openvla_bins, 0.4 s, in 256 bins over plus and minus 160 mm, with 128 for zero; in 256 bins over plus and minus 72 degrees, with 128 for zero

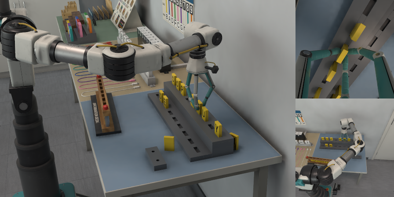R 195 29 1637, 6 91 42, -97 16 -21, 12, tips 0 -17 199, 10 6 199, -6 5 200. Base. Camera 813, -6 -91 -42

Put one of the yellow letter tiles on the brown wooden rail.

120 101 120 128 128 128 0 128 137 125 117 122 124 138 122 123 128 128 128
